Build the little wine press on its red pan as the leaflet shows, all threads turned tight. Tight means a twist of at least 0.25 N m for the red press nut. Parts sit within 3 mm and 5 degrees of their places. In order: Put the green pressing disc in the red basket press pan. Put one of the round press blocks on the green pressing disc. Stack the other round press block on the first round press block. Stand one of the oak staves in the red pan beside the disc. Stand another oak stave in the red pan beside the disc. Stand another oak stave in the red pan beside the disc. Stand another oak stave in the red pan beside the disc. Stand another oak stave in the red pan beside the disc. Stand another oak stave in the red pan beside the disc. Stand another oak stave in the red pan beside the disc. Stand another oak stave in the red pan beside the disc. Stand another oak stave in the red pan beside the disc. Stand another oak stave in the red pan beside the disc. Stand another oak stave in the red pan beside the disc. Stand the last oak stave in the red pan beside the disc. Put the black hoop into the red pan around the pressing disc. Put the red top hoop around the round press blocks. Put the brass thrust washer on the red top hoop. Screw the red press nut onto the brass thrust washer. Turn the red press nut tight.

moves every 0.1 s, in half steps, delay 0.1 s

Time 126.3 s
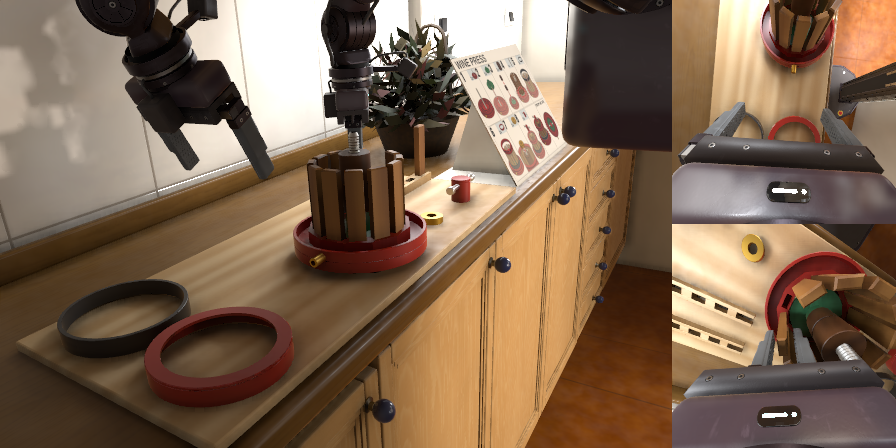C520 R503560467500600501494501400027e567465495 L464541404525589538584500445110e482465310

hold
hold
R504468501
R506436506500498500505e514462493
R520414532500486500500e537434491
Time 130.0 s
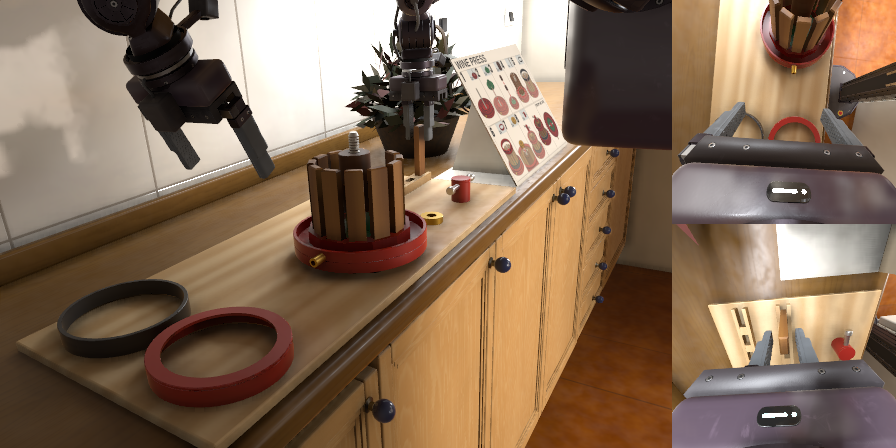C520 R538565539500600500583500444020e603471509 L464541405525589538584500445110e482465310

hold
hold
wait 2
R501472498
R500446493500498500500
R493432471500484500500
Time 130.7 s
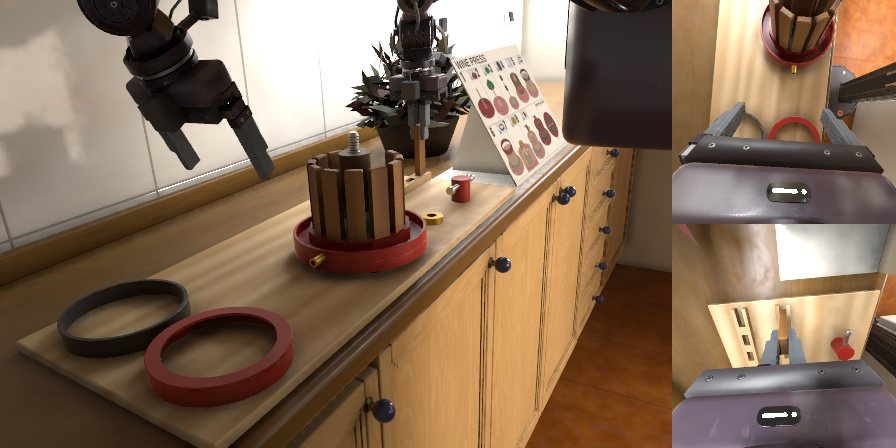C520 R538563539500600500583500444011e603470509 L464541405525589538584500445110e482465310

R485436442500466500500
R476460417500448500500
R468486400500436500500
R464498392500432500500e468480491
R465500393500432500500e460478488
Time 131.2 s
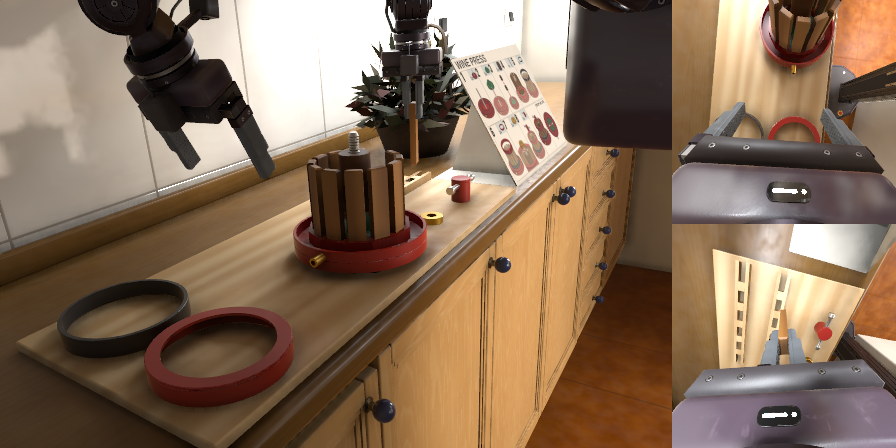C520 R533551522500600500598500478011e604465508 L464541405525589538584500445110e482465310

R468500392498432499500e457480486
R468498392498432499500
R465498393499432502500
R467500394500432500500
R467500397500434500500
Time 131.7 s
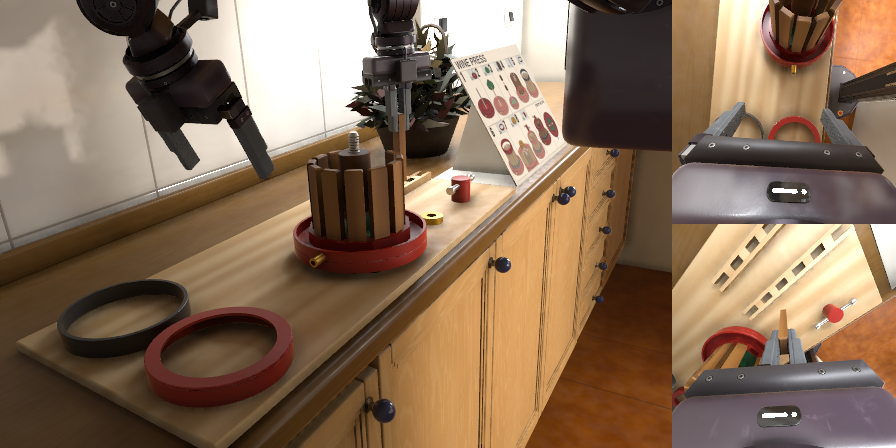C520 R522551493500600500591500542011e593459504 L464541405525589538584500445110e482465311

R469498402497438501500e439480469
R473498415497450501500
R475500429500464500500
R480508451500480500500
R484512470
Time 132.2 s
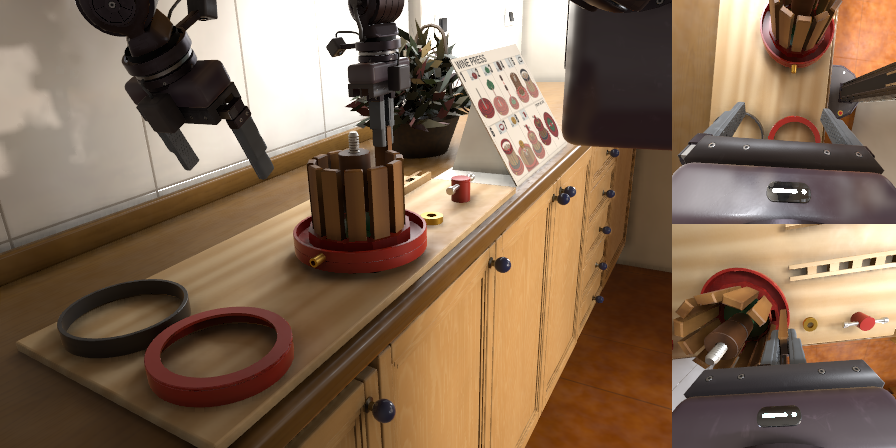C520 R514551468501600501557499582011e577455496 L464541404525589538584500445110e482465311

R494508487
hold
R504498501
hold
hold
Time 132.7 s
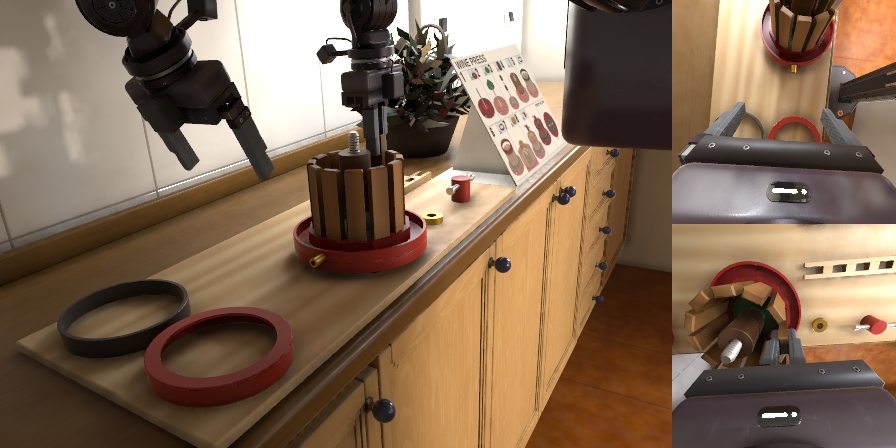C520 R511553464500600500555500583011e573456494 L464541405525589538584500445110e482465311

hold
R503498502
hold
R505500503
hold
hold
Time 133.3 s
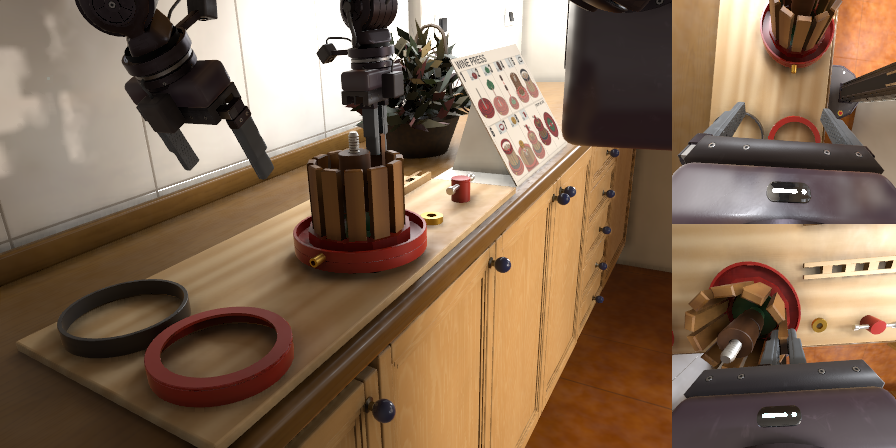C520 R511553464500600500555499583011e574456494 L464541404525589538584500445110e482465311

R503498499
R503500499
R501506498
R503514499
R503522499
R503522499
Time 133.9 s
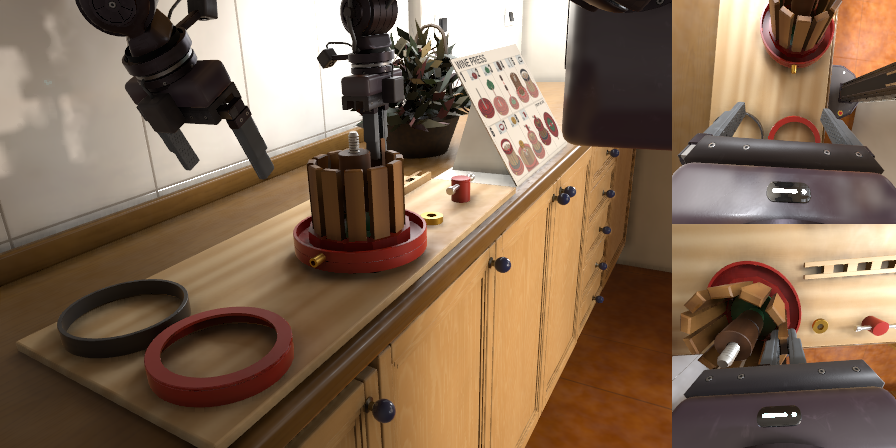C520 R511556464501600500555499583011e573456495 L464541404525589538584500445110e482465311

R502518501
R503512502499500502516
R504508501
hold
hold
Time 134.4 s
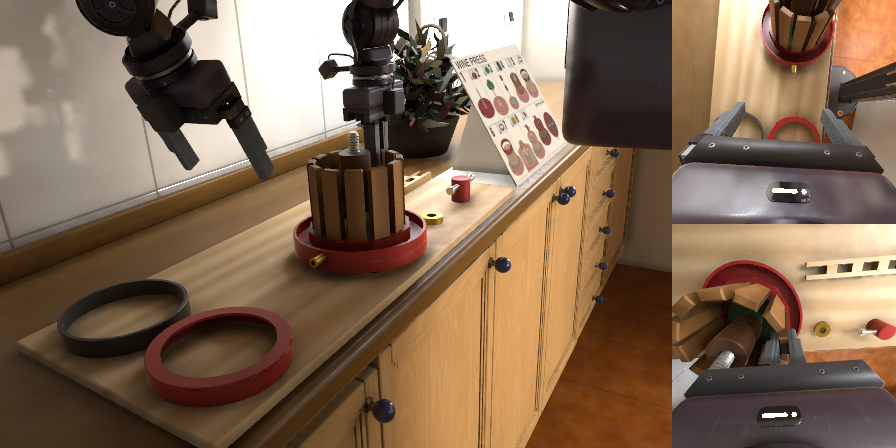C520 R511560464500600500555500583025e572459495 L464541404525589538584500445110e482465311

hold
hold
hold
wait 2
R503472499
R502442501
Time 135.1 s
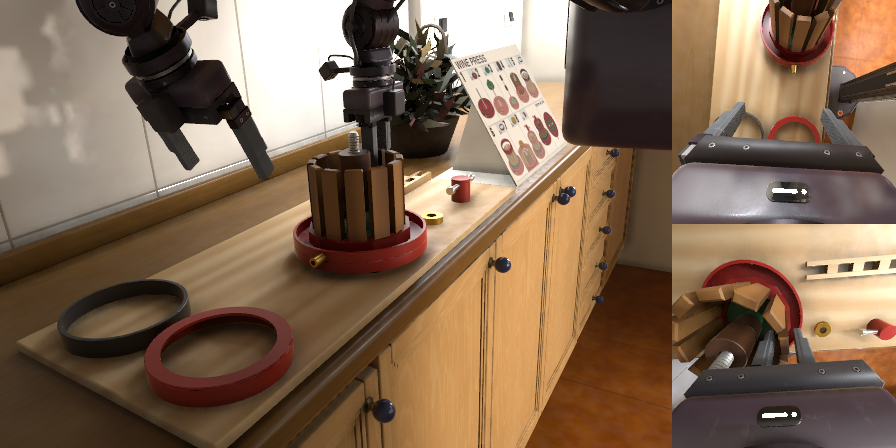C520 R511560464500600500555500583027e572459495 L464541404525589538584500445110e482465310

R502420501e518460488
R504412498e518456483
R506426499
R504452501
R502476501
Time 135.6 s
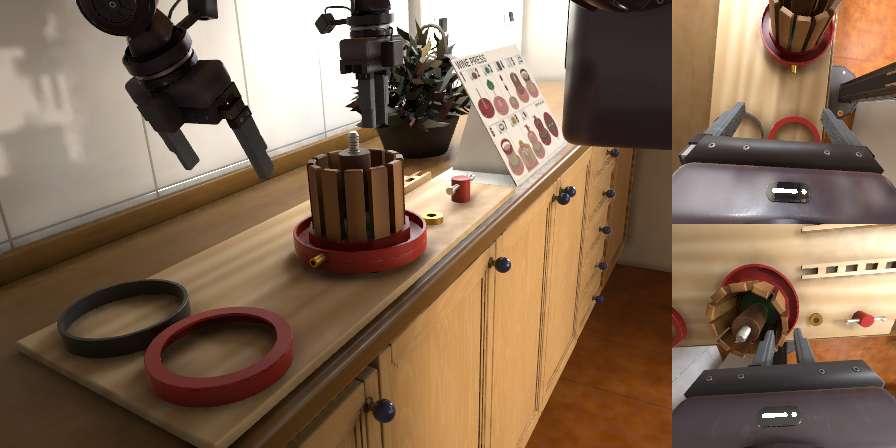C520 R511540464500600500555500583027e578450493 L464541404525589538584500445110e482465310

hold
hold
hold
hold
hold
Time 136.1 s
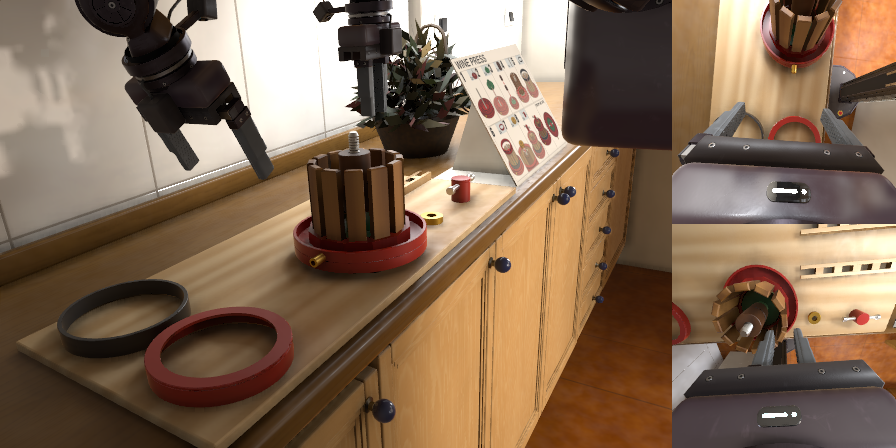C520 R511538464500600500555500583027e578449492 L464541405525589538584500445110e482465311

hold
R504500501
hold
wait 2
B500503500
B500511500
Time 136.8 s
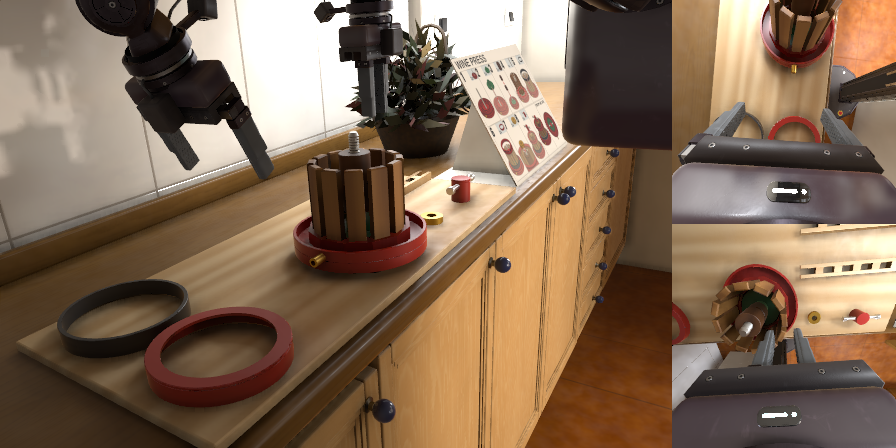C520 R511538464500600500555500583027e578449493 L464541404525589538584500445110e482465311

B500523500
B500535500
B500544501
B501549501
B501551501
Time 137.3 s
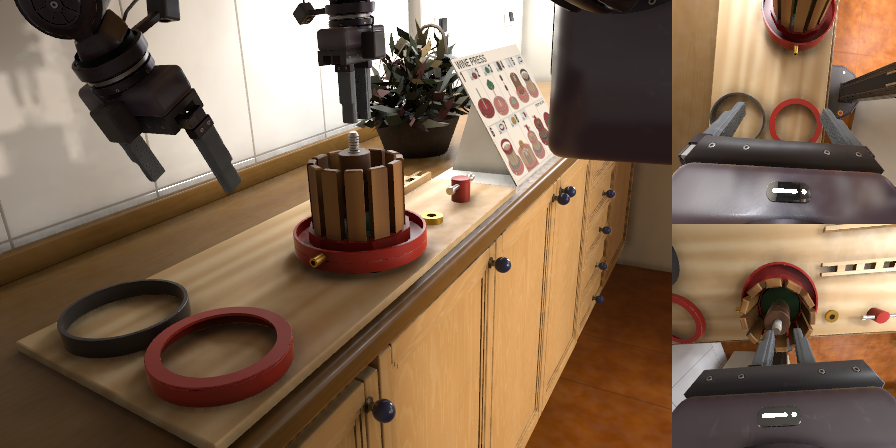C520 R502538450500600500555500584027e570449481 L455541390525589538584500445110e475465298

B500550500
B500546500
B501538500
B501528500
R506500506500500500500 B500517500
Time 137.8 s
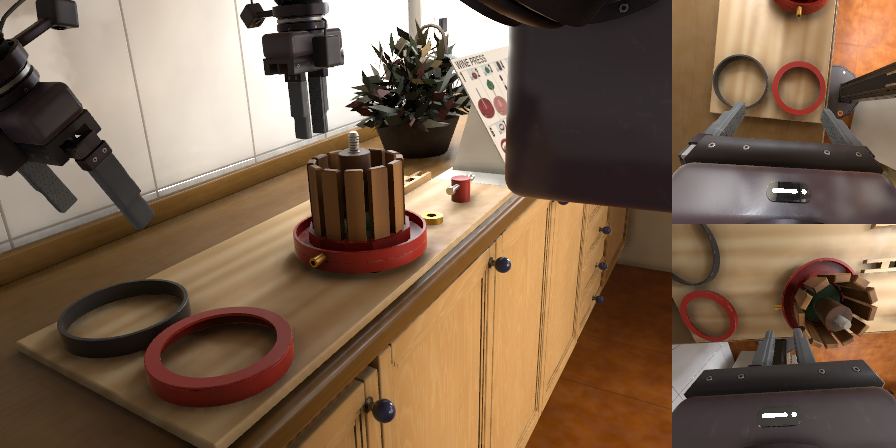C520 R487537429500600500555500584027e556449459 L440541369525589539584500445110e460465277

hold
hold
hold
hold
hold
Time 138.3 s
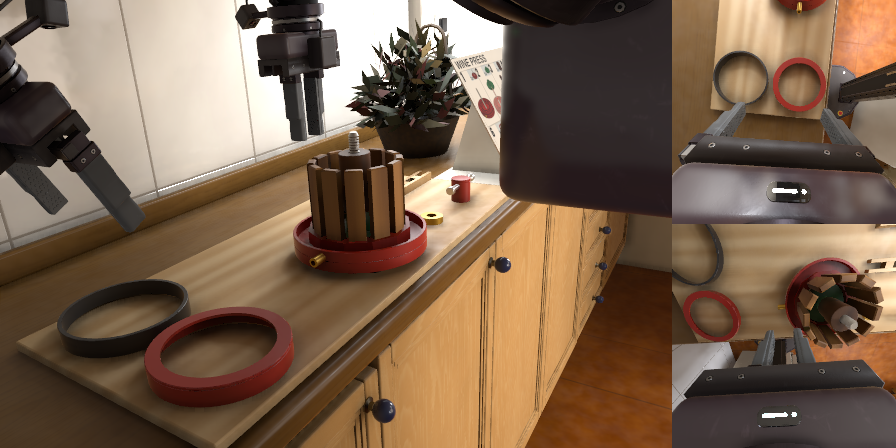C520 R487538428500600500555500584027e553449456 L440540368525589538584500445110e457464274

R498498492
hold
hold
hold
R490512501502486504540 L491520513e484516521
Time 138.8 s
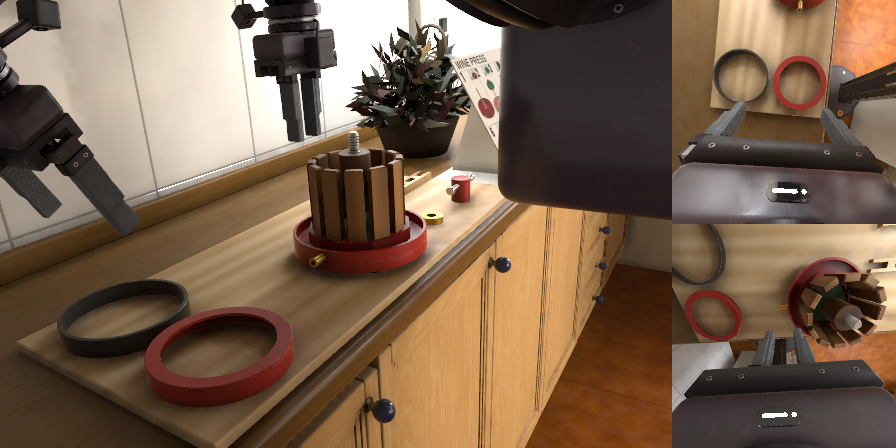C520 R486538427500600500555500584027e553448455 L439541367525589538584500445110e458465273

R469528499504472508540 L473546523
R446546498506454513540 L455572532e466532559
R427560495505436518540 L442588543e462538575
R415572494503424524540 L440598547
R410576491501418527540 L442596548
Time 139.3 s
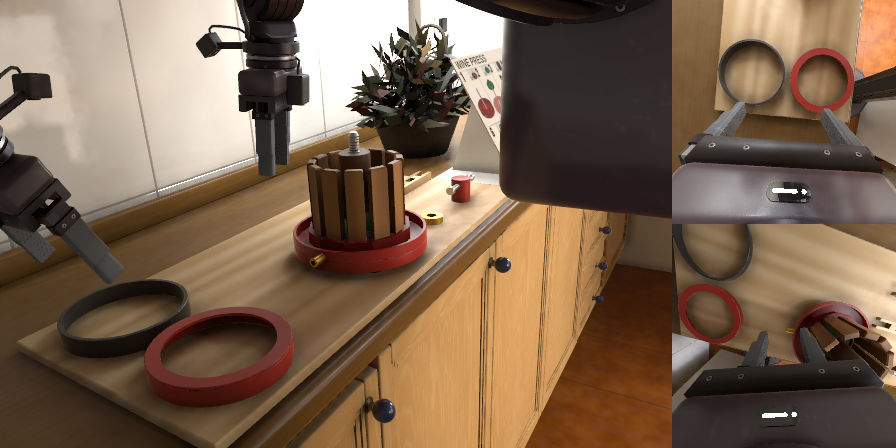C520 R472549426489599502516500599053e546452453 L428558376526589538584499445110e451471285

R410578488496414528540 L448586545
R411576486492414526536 L456574538
R416572485491420525500e456578497 L466556526
R425564483487428523500e458586494 L479536517499500502500
R440554486486438517500e458582484 L492514509
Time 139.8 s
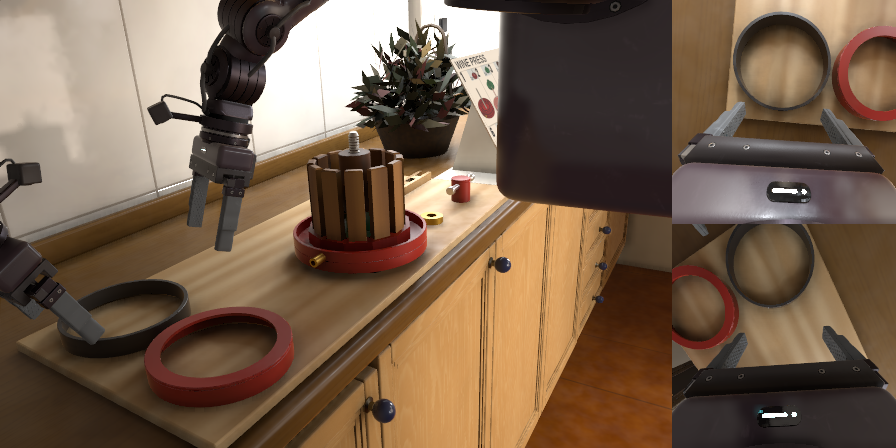C520 R445572422472593477437501578110e532471452 L414580386525589538583499445110e446483307

R453542491489450512500e461564476
R468528491492464509500
R480518494494478506500 L504498498
R492508497497490505500
hold
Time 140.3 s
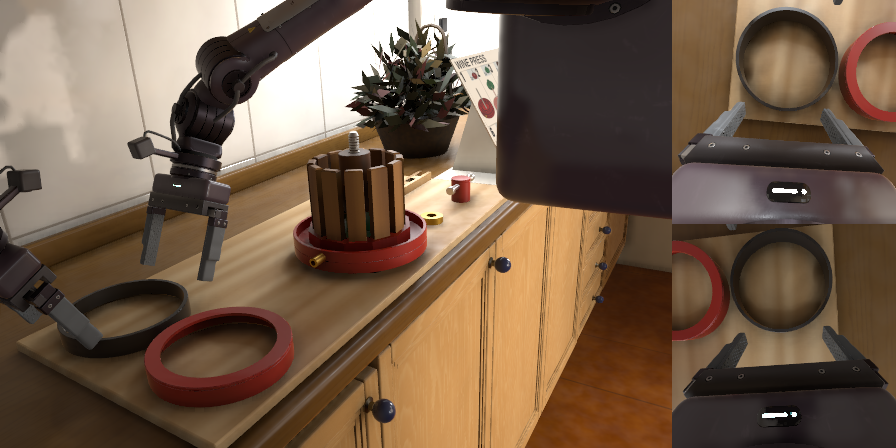C520 R436580420475589462417500555110e525482447 L414580386525589538584500445110e446484308

R503498502500500500500
hold
hold
R500514493 L505512503
R496528485 L509526508
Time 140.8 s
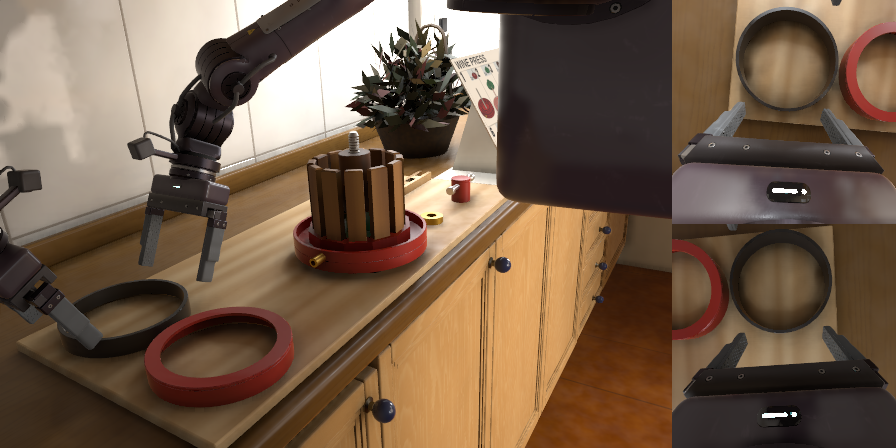C520 R436580420475589462417500555110e525482447 L414580387525589538584500445110e446484308

R494528484e483536482 L512526511
R493518488e487536487 L511516512
R496510488e488524485 L511508512
R497502486 L514502512
R500484493 L512486508
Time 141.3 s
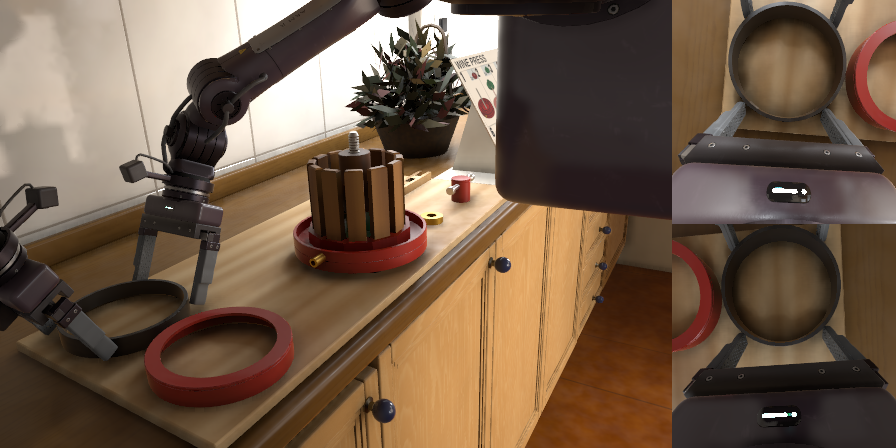C520 R434586417475589463417500555110e522488444 L416586389525589537584500445110e446487311

R507468497 L516468513
R527446511 L536448526
R552434523 L563434539
R569424534 L578424549
R575420538 L584420554
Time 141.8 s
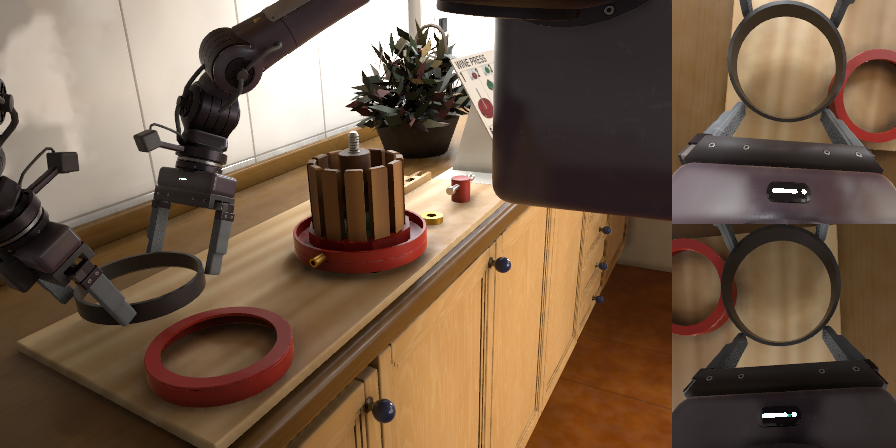C520 R441576421475590463417500555110e528480450 L424575394524590537584500445110e446482309

R575420538 L584418554
R571420538 L582420554
R571420538 L580420553
R574420537 L583420553
R575422538 L585420552
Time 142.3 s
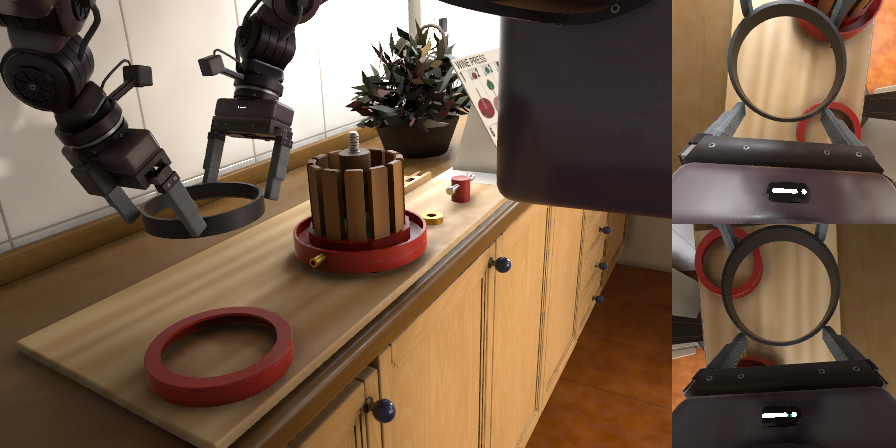C520 R462555434475590463417499555110e550466463 L444555407524590536584499446110e447473309

R577426539e582482521 L586422555
R582434543e585496520 L591432558
R587446543e586508519 L597446560
R590462548e585518516 L600460562
R594476550e582532514 L604474564
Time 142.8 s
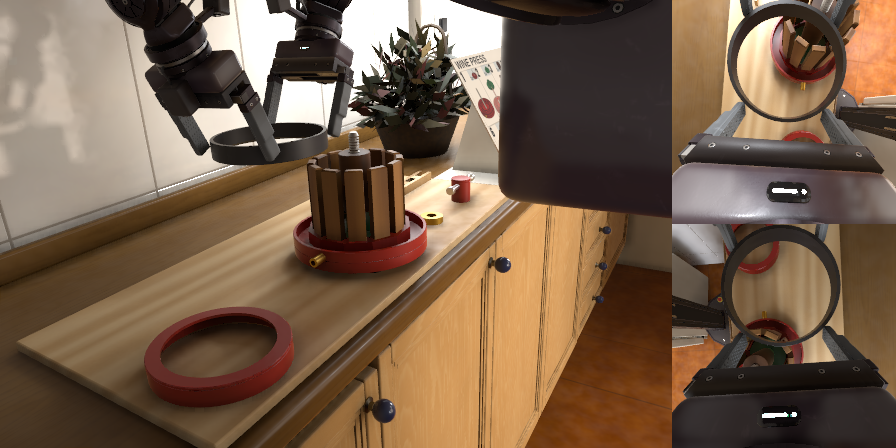C520 R485539448475590463417499555110e576462469 L467539421524590536584499446110e450466319

R597486550 L605486565
R593496548 L602496563
R578518538 L585516552
R557538523 L565536539
R529544507 L536542522
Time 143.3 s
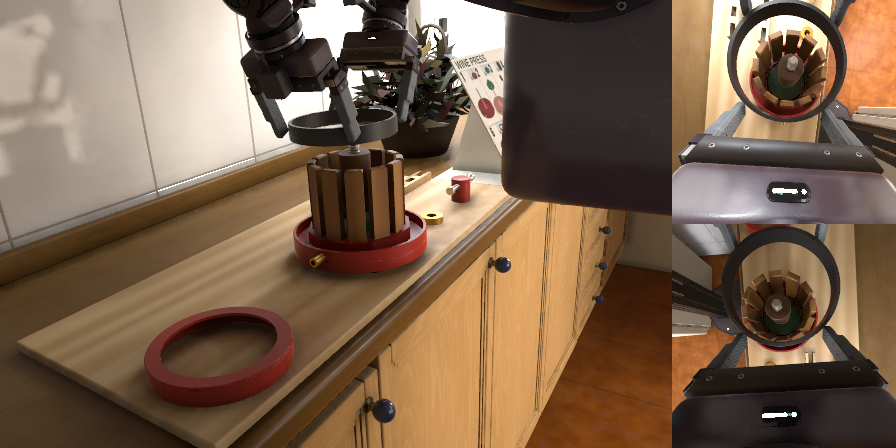C520 R509540463474589463417499555110e599470471 L491540436524590536584499446110e456466336

R506540494 L515536510
R496524488 L505520503
hold
R501496488
hold
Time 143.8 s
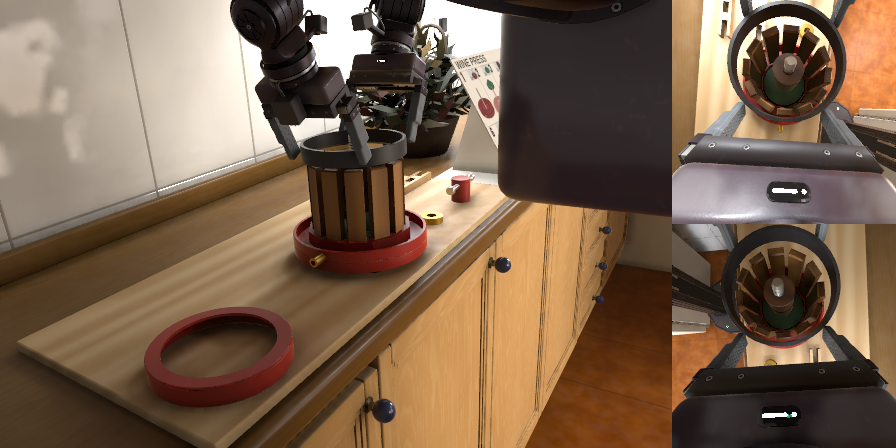C520 R511548464475590463417499556110e601474471 L493547437525590536584499445110e456470340

L509494504
hold
hold
hold
hold
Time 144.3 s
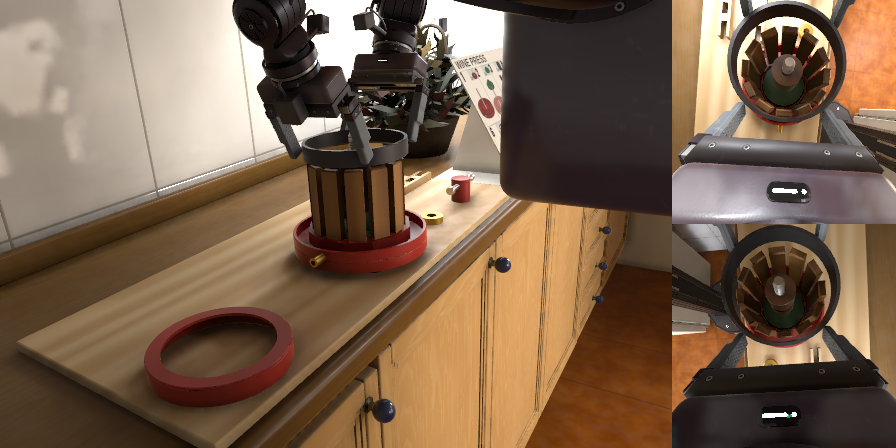C520 R511548465475590463417499556110e602474471 L493547437525590536584499445110e457470340

hold
R499500487 L508498503
R498504484 L507502500
R497508486 L507506500
R498514489e489514505 L506514502
R498532489 L508532503
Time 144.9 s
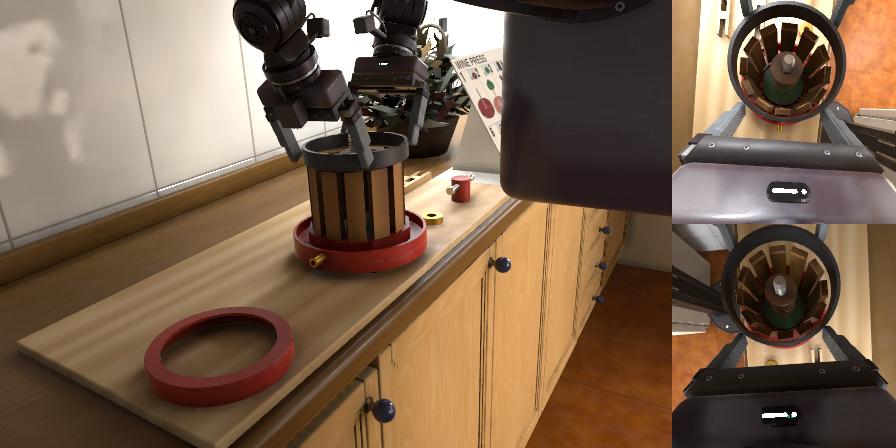C520 R511549464475590463417499556110e602475471 L493549437525590536584499445110e456471340

R498550489 L507550504
R498564489 L507562504e503528517
R498570489 L507568504e503532517
R498568489e478524507 L508564503e503540517
R496560488 L508558503
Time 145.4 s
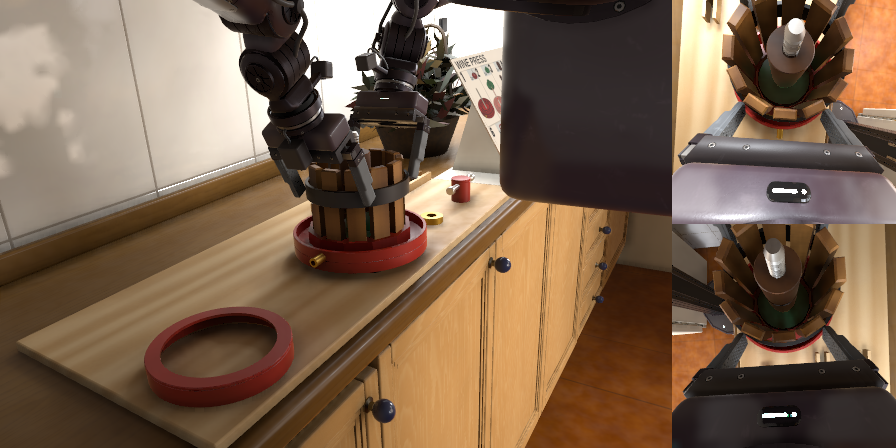C520 R511564464475590463417500556110e600480472 L493564437525590536584499445110e456478343

R498544489 L508544503
R499528490 L506528502
R504510498 L502510494
R507498504 L496496488
R507496504 L494496487
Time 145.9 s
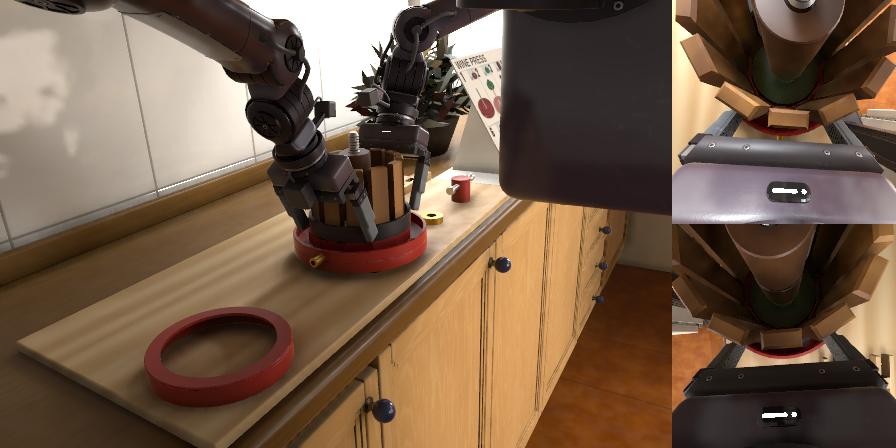C520 R512575464475589463417500555110e598483473 L494575437525590537584499445110e456484344

R504498501
hold
hold
hold
hold
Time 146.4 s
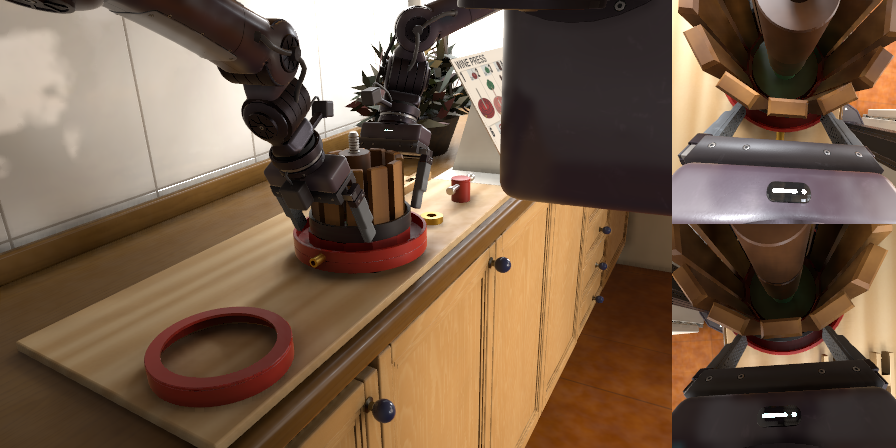C520 R512575465475589462417500555110e598483473 L493575436525589537583500445110e455484342

R499496494 L499498494
R496496495
L498498496
hold
hold
hold
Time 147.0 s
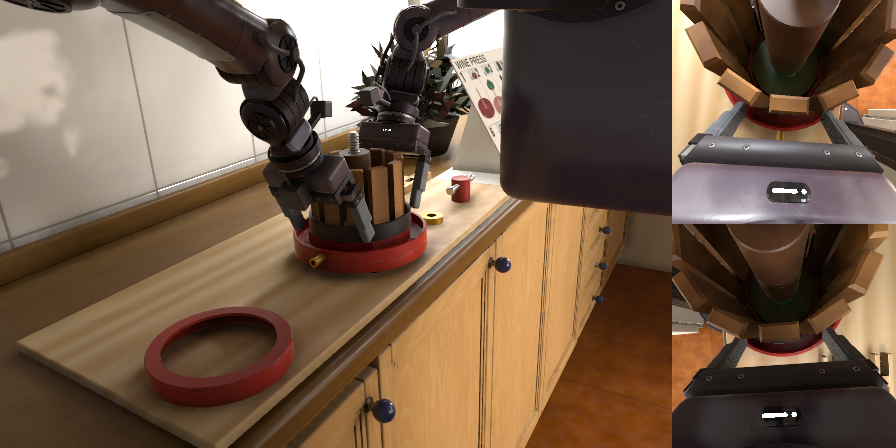C520 R512575465475589462417500555110e598483473 L492575435525589537583500445110e455484342

R511474509 L492480480
R519444522 L477466458
R515408517 L460474430
R505382503 L448490405
R494372484 L442502392
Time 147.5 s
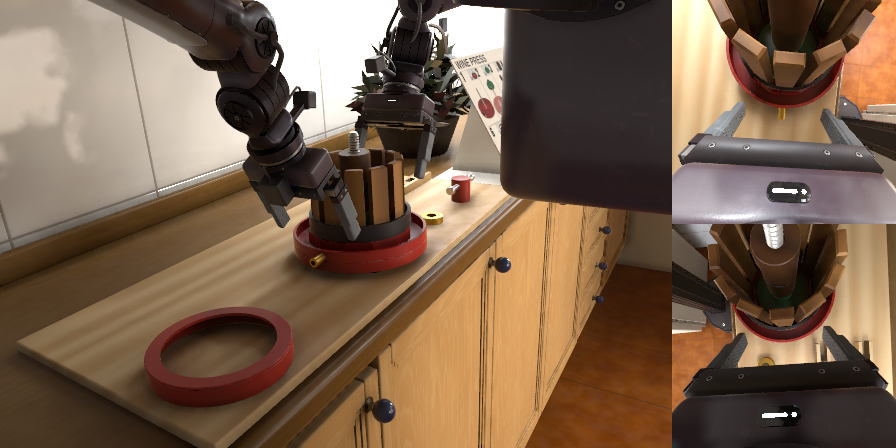C520 R515560469474589462417499555110e602482472 L486570425525589538584500445110e451481333

R483380465 L439508390
R462412434e473464501 L439512392
R445448406 L441516394
R439476390 L441518394e505498405
R438492384 L440518395e512500410
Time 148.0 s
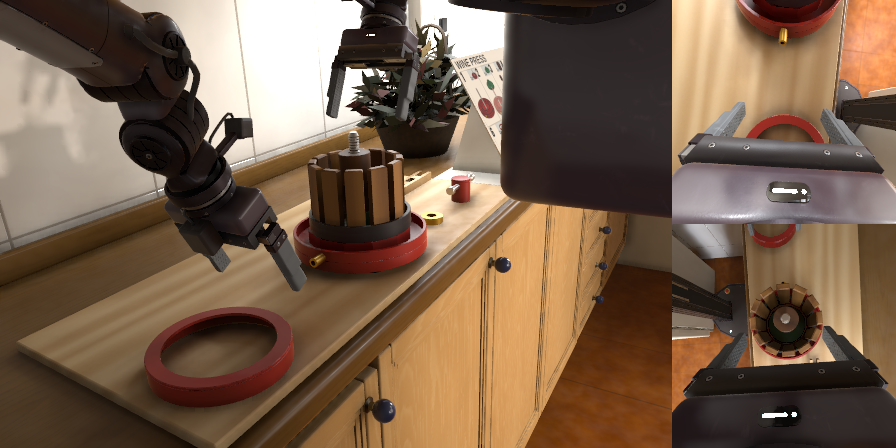C520 R505537453475589462417500555110e599474472 L469573395525589538584500445110e446480302

R436500380 L443520395e517502413
R434506382 L444522396e522510421
R438522387 L449520406e523520426
R441544394 L455518420e522520442
R448572408 L468512443e515512459
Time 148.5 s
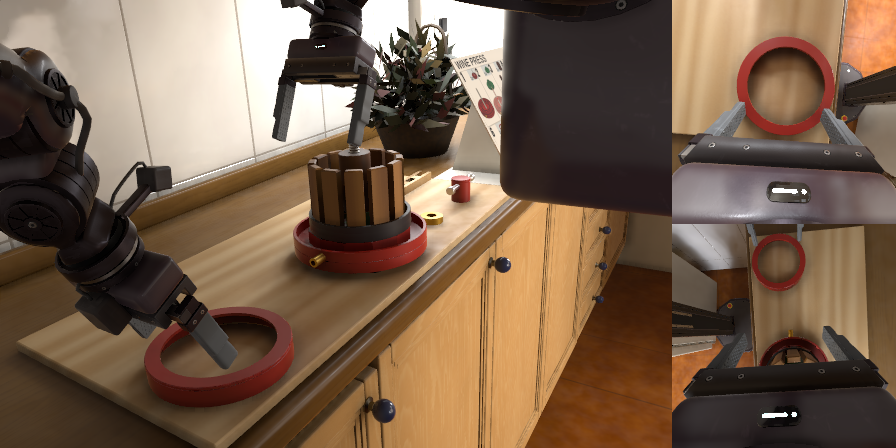C520 R487540422475589462417500555110e578469472 L453579368525589538584500445110e452482277

R457594424 L479506462
R463606437 L492502483
R468610443
R474604449 L503498502
R477592456
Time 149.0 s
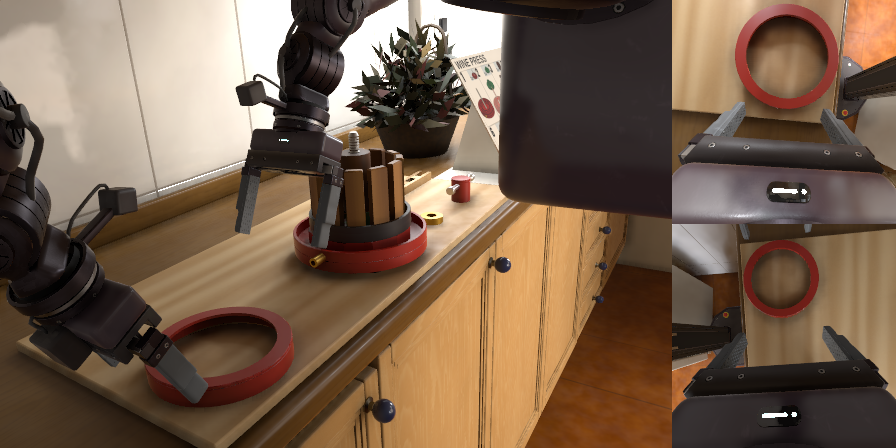C520 R476567402476589462416501555110e554478468 L449580361525589538583500445110e455484271

R482568469
R490546479
R497522491
hold
hold
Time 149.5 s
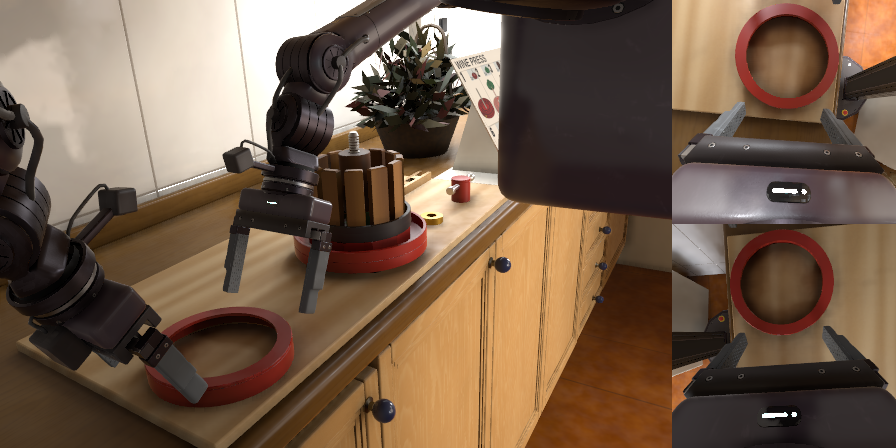C520 R472580395475589462417500555110e544488464 L449580361525589538583500445110e455484271

hold
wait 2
R503500502
L505498503
R505500503
R503498502
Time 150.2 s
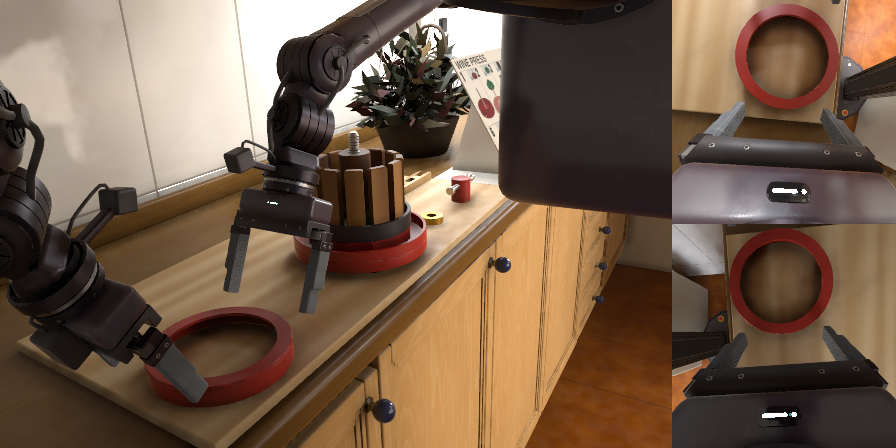C520 R472580396475589462417500555110e544488464 L449580361525589538583500445110e454484271

hold
hold
R499514494 L507514504
R493526488 L511528509
R493526486 L511528512
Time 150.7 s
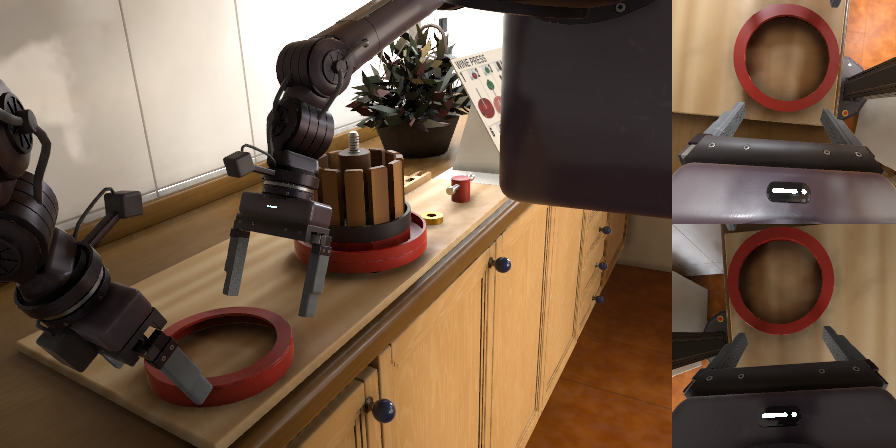C520 R472583395475589462417500555110e543488464 L450582362525589538583500445110e454484272

R493518488e480504487 L510518514
R496510488e482502488 L510510514
R496502488 L511502512
R497486493 L509486508
R500470500 L512468515
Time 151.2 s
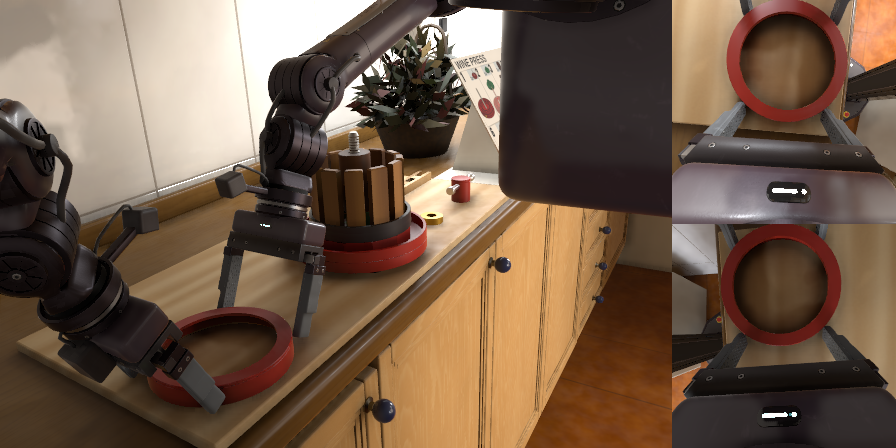C520 R470586392476590463417500555110e539490461 L452586365525590537584499445110e452486276

R507448519 L519448537
R518434541 L529436558
R526426558 L538426573
R529422568 L541420583
R529418568 L540420584e486466558
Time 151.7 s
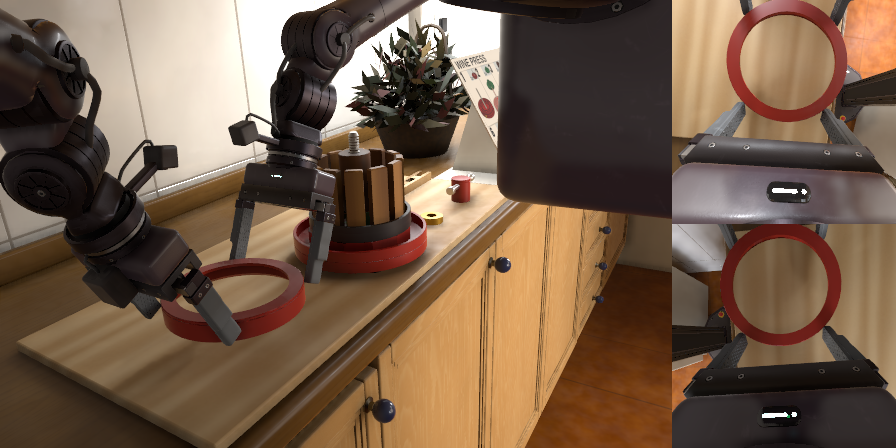C520 R475572404476590463416500555110e548483466 L456572376524590536584499445110e451482280

R528418567 L538420583
R528420567 L539418581
R528420567 L539416581
R531420566e563472506 L541420583
R532422567e563472503 L543422584
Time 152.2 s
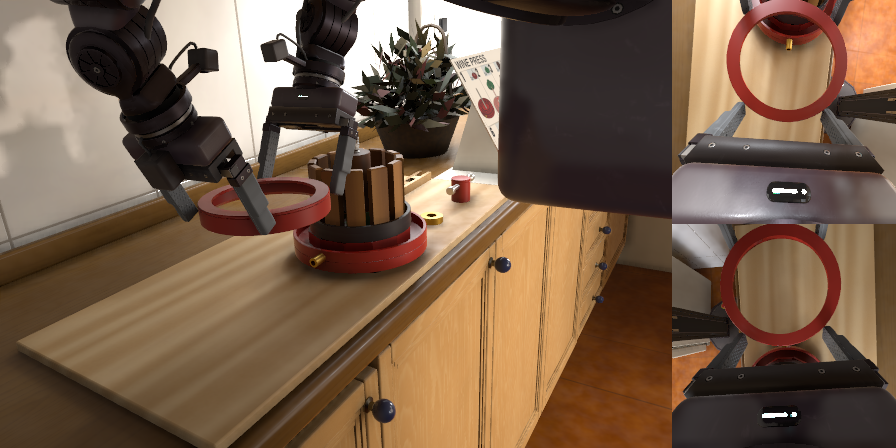C520 R483552425476590463416500555110e569474472 L465552397524590536584499446110e448473296

R539432572 L551430586
R546444576 L557440591
R554460577 L566458592
R562472577 L572470594
R566486575 L576482591e526490594
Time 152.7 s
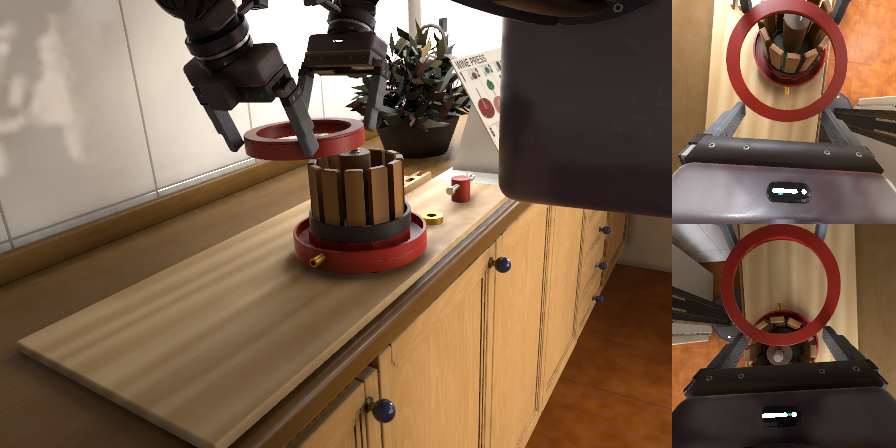C520 R498537450475590463416499555110e591471472 L480538422524590535584499446110e451465323

R566498570 L575494586
R553518554 L564516569
R536538536 L548534551
R516544513 L527540528
R501536496 L512532511
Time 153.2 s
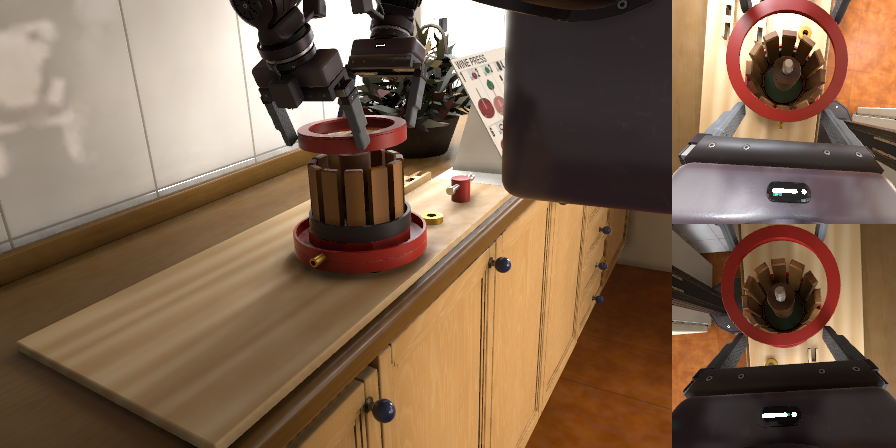C520 R511543465475589463416499555110e601476472 L493543437524590535584499446110e457466339

R496518488 L508516503
hold
hold
L510492507
hold
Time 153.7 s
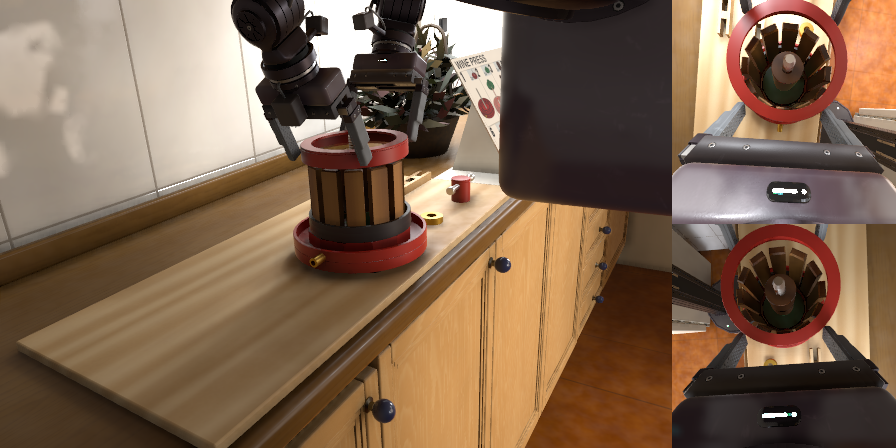C520 R511547465475590463416499555110e601477472 L493548437524590536584499445110e457469340

hold
hold
hold
hold
hold
R496498488 L508494503
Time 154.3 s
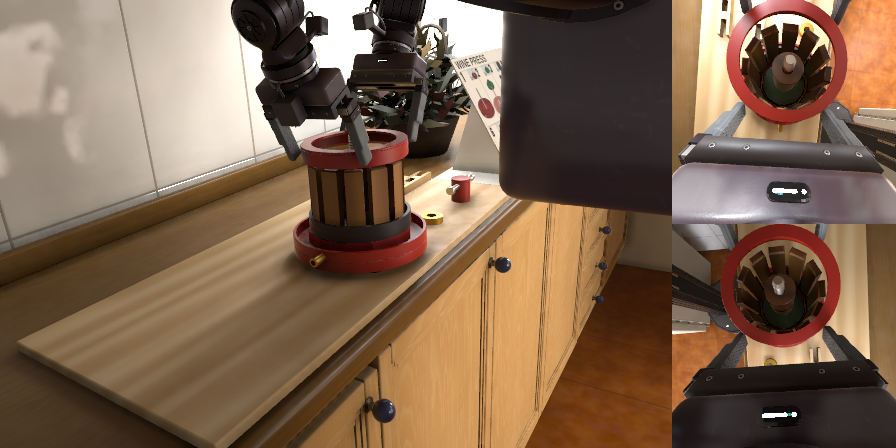C520 R511547465475590463417500555110e601477472 L493548437525590536584499445110e457469340

R494500487 L506498502
R494506487 L506504502
R496512488 L508510503
R498520489 L509518504
R499526490 L508522503
